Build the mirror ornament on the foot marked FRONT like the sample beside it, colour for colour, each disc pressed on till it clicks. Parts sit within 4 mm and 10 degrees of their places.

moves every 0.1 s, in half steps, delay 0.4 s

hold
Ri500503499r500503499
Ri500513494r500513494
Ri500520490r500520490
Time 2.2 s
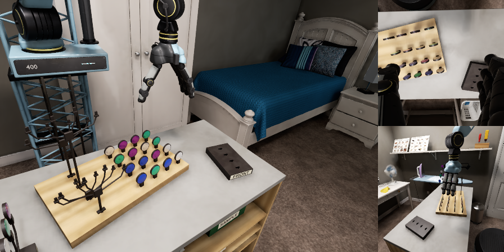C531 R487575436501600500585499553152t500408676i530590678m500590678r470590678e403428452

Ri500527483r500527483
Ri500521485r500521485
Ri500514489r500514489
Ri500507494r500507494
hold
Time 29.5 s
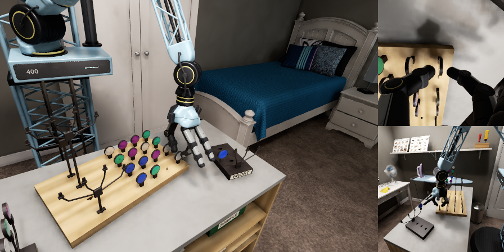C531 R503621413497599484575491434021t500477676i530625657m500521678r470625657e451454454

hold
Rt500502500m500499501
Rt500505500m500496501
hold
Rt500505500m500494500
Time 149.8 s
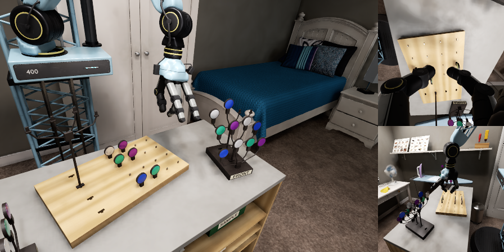C531 R486587426495599485563491423021t500477676i530625657m500521678r470625657e429430478

R411564496502490501500
R428570496502492501500
R450574497500494500500
R474568501500496500500
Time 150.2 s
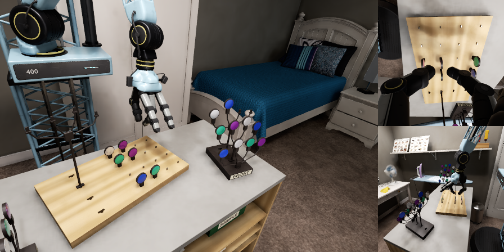C531 R465598424497599484570491429021t500477676i530625657m500521678r470625657e426428473

R490558500
R498540499
R500524500
R502510501
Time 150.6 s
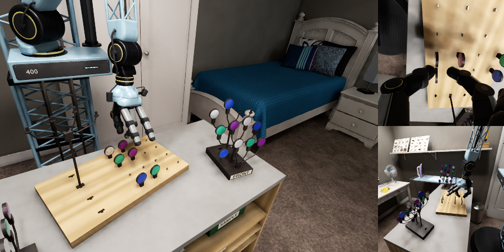C531 R449613424497599484574491434021t500477676i530625657m500521678r470625657e433434464

R500502500
hold
hold
Rt500502500m500498500
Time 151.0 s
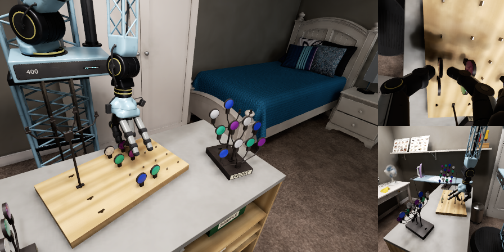C531 R448622424497599484575492434021t500477676i530625657m500521678r470625657e441441459

Rt500505500m500495500
Rm500495500
Rt500505500m500495500
Rt500505500m500495500
Rt500505500m500495500
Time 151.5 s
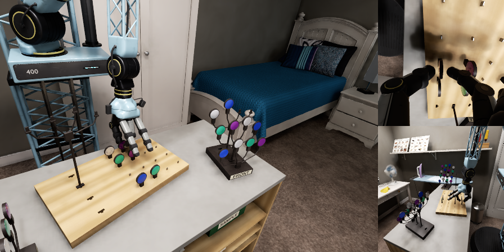C531 R448623424497599484575491434021t500477676i530625657m500521678r470625657e441442459

Rt500505500m500495500
Rt500505500m500494500
Rt500504498i500499501m500492497r500499501
Rt500514493i500494505m500477488r500495505
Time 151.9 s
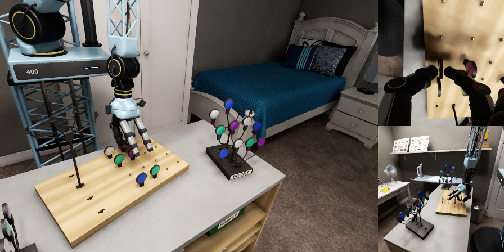C531 R448623424497599484575491434009t500483676i530625657m500515678r470625657e441442459

Rt500524487i500493506m500463477r500493506
Rt500527485i500492506m500460474r500493506
R500498500i500492506m500460474r500492506
R500488500i500492506r500492506
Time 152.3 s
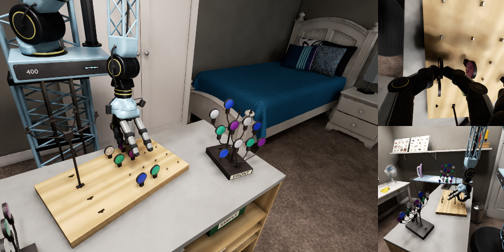C531 R448623424497599484575491434002t500486676i530625657m500512679r470624657e441442459

R500476500i500492505r500492506
R508456503500502500500i500492505r500492505
R520440507i500492505r500492505
R542428514500504500500i500492505
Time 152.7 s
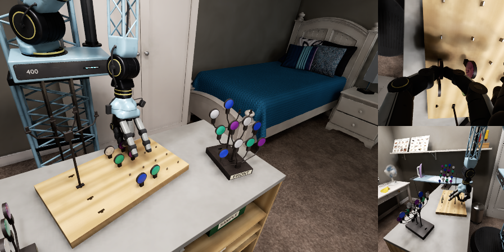C531 R448623424497599484575491434000t500488675i530616664m500510678r470617664e441442459

R561426518500506500500i500492505r500494503
R575430524499508502500
R581436526499508502500i500496502r500496502
R582440527500508500500i500498500r500496502
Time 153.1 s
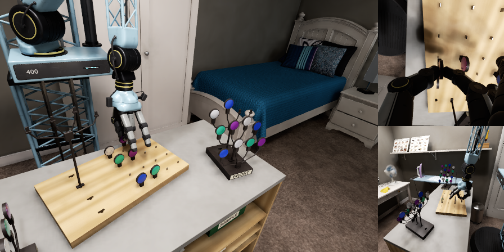C531 R450614424497599484574491433000t500488675i530606671m500510678r470606671e434435464

R584440525500510500500
R584442525500510500500i500498501r500497501
R586442529500508500500
R585442526500510500500r500497501
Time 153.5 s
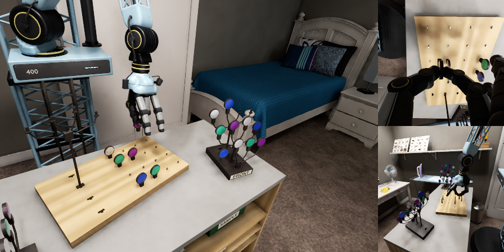C531 R465599429496599484570491429000t500488675i530598675m500510678r470600674e427429476

R585442524500510500500
R586444525500510500500
R588446523500510500500
R588448519500510500500
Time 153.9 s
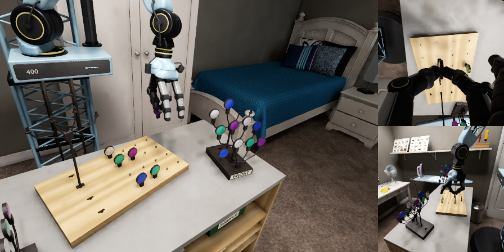C531 R483586435495599485565492425000t500488675i530596676m500510678r470596676e425427483

R591448516500510500500e530520517
R592450514500510500500e535526516
R594456511500508500500
R597462500498508499500
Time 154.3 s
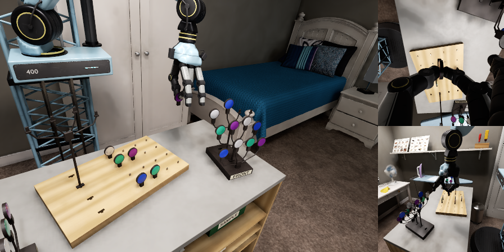C531 R501574440494599485559492420000t500488675i530595677m500510678r470594676e427429487

R600468490500510497500
R600480480501508498500
R598492469500508500500
R593508462500508500500
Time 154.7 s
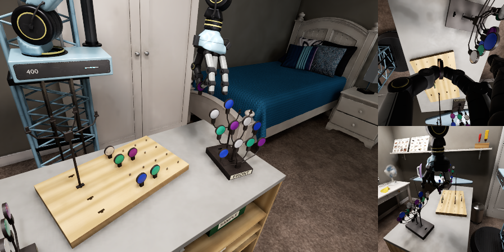C531 R524562444492599486553492415000t500488675i530595677m500510678r470594676e438437490

R584520465500506497500
R562534474500504497500
R539540482
R520536490500502497500
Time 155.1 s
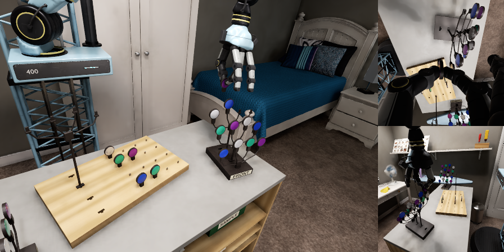C531 R542558440491599486548492412000t500488675i530595677m500510678r470594676e448446487

R505524496
hold
R499502502500500500500
R500500500
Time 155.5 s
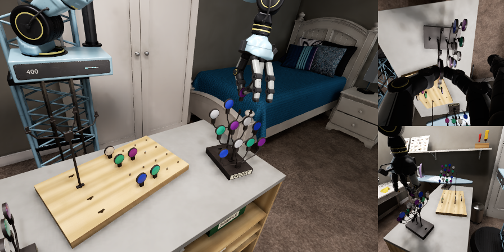C531 R557565434490599486545492411000t500488675i530595677m500510678r470594676e460460482

hold
hold
R493502500497500498500
R491508498494500495500
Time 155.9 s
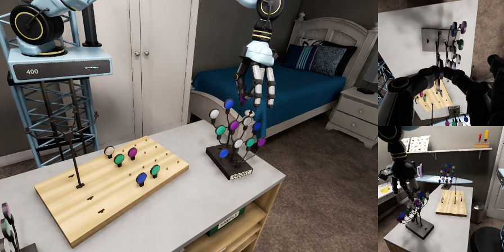C531 R557568434491599486544491411000t500488675i530595677m500510678r470594676e461462482

R493510500
R496508499
R500510500
R500510500
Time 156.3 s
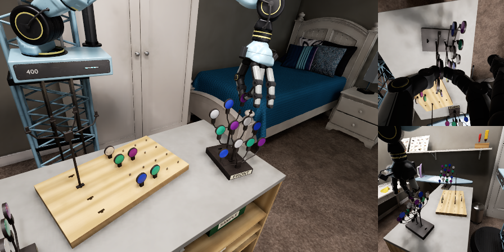C531 R557568434491599485544491411000t500488675i530595677m500510678r470594676e461461482

R500512500
R498512499
hold
hold
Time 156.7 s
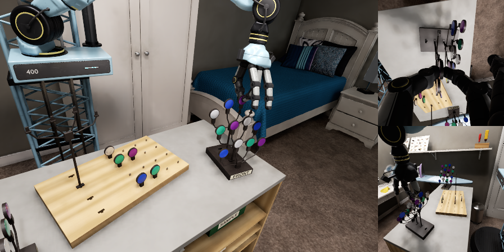C531 R556571434493598483544488411000t500488675i530595677m500510678r470594676e461461483

R500498500498500499500
hold
hold
R503504502
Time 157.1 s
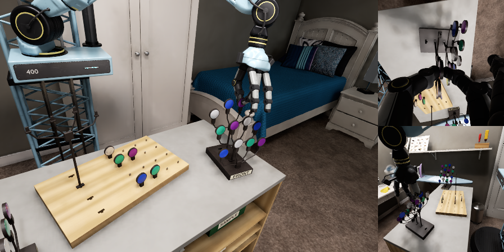C531 R556573434493598483544488411000t500488675i530595677m500510678r470594676e461461483

R508510503
R508514503
R506514502
R500514500
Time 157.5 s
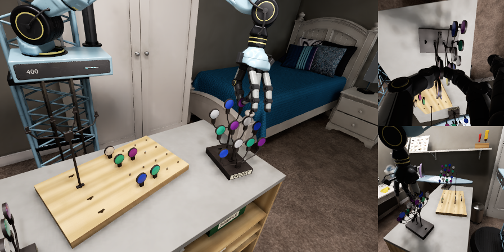C531 R556573434493598483543487411000t500488675i530595677m500510678r470594676e461461484

R497518500
hold
R497514500
R498506499e504506505
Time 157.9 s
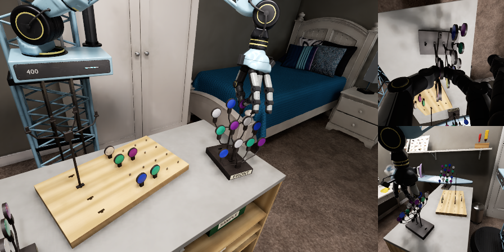C531 R558574434493598483543487411000t500488674i530595677m500510677r470594676e462463484

R498498499
R500494500
R498492499t500525487m500459473
R498492499
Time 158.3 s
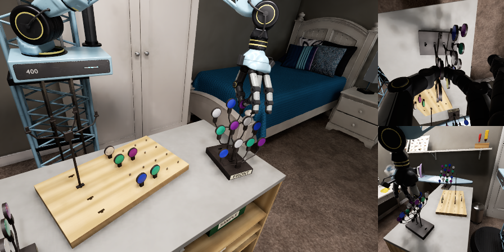C531 R558575435494598483543487411000t500489674i530595677m500510677r470594676e462463484

hold
hold
hold
R499500502t500513494m500478489
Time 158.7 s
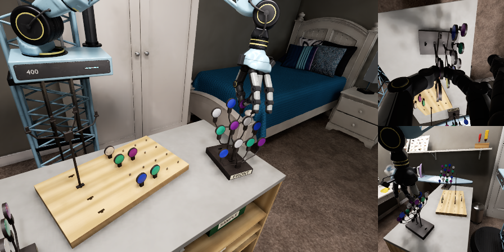C531 R558574434493598483543487411000t500488675i530595677m500510677r470594676e462463485

R499502502t500501500m500499500
R500502500t500499500m500501500
hold
R498488499t500499499m500499499
R497474500m500500499
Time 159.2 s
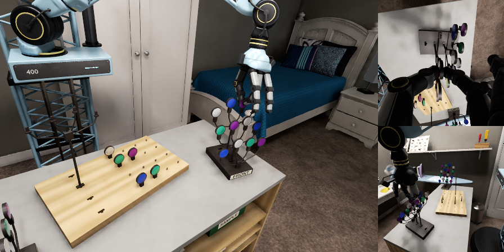C531 R558574435493598483543487411001t500487675i530595677m500511678r470594676e462463485

R497452500t500495499i500502499m500504499r500502499
R492438497500498500500t500490500i500515491m500510499r500515492
R478444486502496501500t500491501i500521488m500509500r500517491
R458462476502496501500t500495501i500519488m500505501r500516490
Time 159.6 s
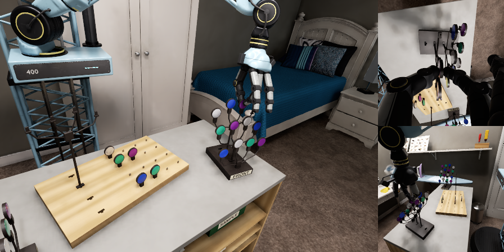C531 R558572434493598483543487411004t500485675i530595677m500513678r470594676e462462485

R438490463502494501500i500515489r500515489
R421512456502492501500i500505495r500513490
R413530450502490501500i500509492
R413540450502490501500i500508493r500505496e468466486
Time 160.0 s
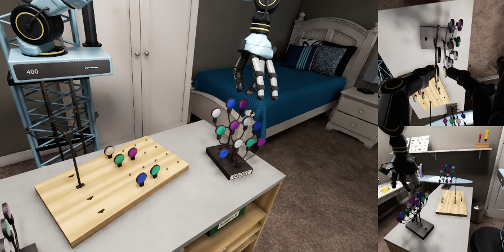C531 R553561432494598483545488412021t500477675i530615665m500521678r470610668e456455483

R416546452502488501500i500509492
R418550453499488502500i500505496
R417552450499488502500i500503497r500501499
R418552453502488501500i500501499
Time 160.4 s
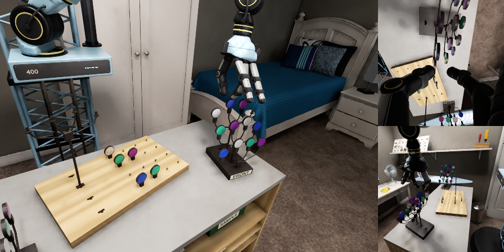C531 R536566422494599484552489415021t500477675i530620661m500522678r470623658e448446480

R418552453502486501500
R419552454502486501500
R419554454502488501500
R421558456502488501500
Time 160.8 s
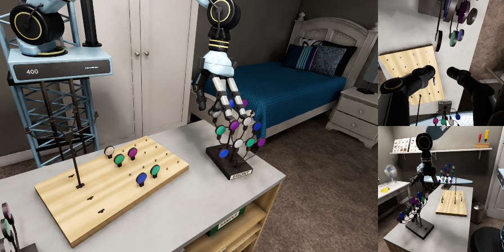C531 R519578412495599483559490420021t500477675i530625657m500522678r470624657e443442474

R424562455500490500500
R427566458500490500500
R432572461502490501500
R441578466502490501500
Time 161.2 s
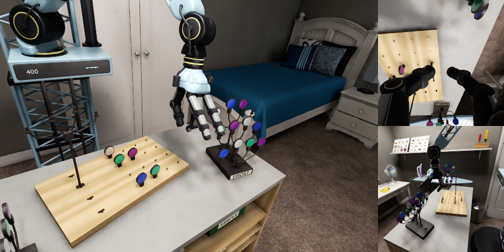C531 R501590402496599484567491427021t500477675i530625657m500522678r470625657e441440465

R458580476500492500500
R472578487500494500500
R486568495
R497554498
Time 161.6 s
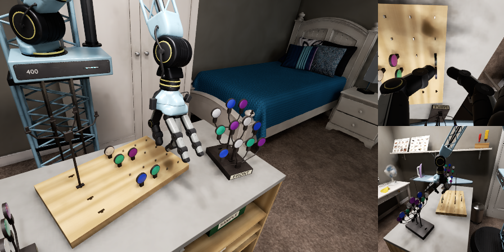C531 R489603394497599484572491431021t500477675i530625657m500521678r470625657e441442457

R500536500
R499520502
R500508500
hold
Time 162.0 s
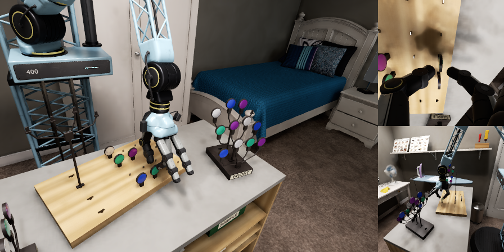C531 R484619391497599484575492434021t500477675i530625657m500521678r470625657e446450448

hold
hold
Rt500503500m500496500
Rt500504500m500495500
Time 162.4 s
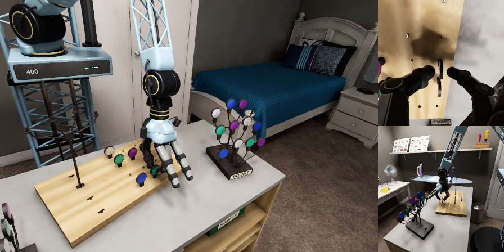C531 R484623391497599484574492434021t500477675i530625657m500521678r470625657e449454447

Rt500504500m500495500
Rt500504500m500495500
Rt500504501m500495500
Rt500504501m500495500
Rt500505500m500495500
Rt500506500m500495500
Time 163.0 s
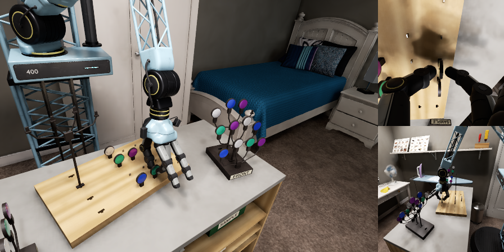C531 R484623391497599484574491434013t500480675i530625657m500517678r470625657e449454446

Rt500501500m500499500
Rt500510495i500497502m500483492r500497503
Rt500520489i500494505m500468481r500494505
Rt500528484i500493506m500459472r500493506
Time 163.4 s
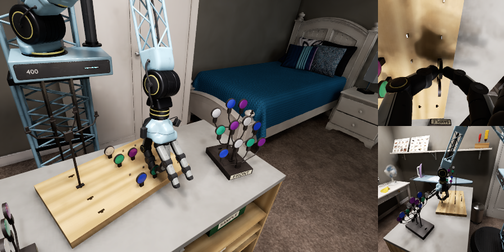C531 R484623391497599484574491434004t500484676i530625657m500512678r470625657e449454446

R500494500t500526485i500492506m500460473r500492506
R500482500t500526486i500492506m500460474r500492506
R505462504i500492506r500492506
R515440506500502500500i500492505r500492505
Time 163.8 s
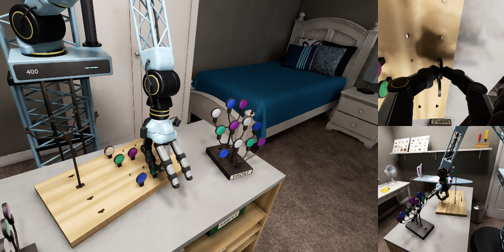C531 R484623391497599484574491434000t500487675i530622659m500510678r470622659e449454447

R533424512500504500500i500492505r500492505
R554418521500506500500i500492505r500492505e488470556
R570420527499508502500i500492505r500492505e497480560
R579426532499510502500i500493504r500492504e503488552
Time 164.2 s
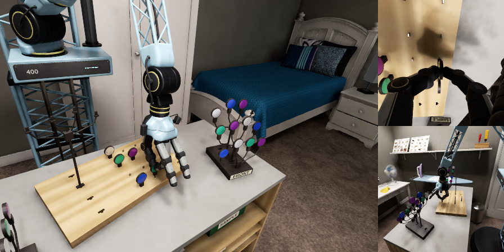C531 R484619392497599484574491434000t500488675i530612667m500510677r470612666e447451448

R582430531500510500500e505494544
R582430531500510500500r500496502
R582430531500510500500i500498500r500497501
R583432532500510500500
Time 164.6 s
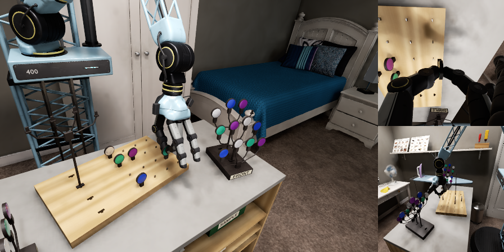C531 R494602396497599484571491431000t500488675i530603673m500510677r470603673e444445458

R582432531500510500500i500498501
R583432532500510500500
R584434535500510500500
R585438536500510500500
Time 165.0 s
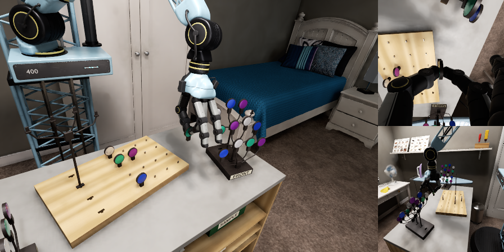C531 R512587403495599485566491425000t500488675i530598675m500510677r470596676e445444467

R584440538500512500500
R586440542500512500500
R584446548500510500500
R585454554500510500500
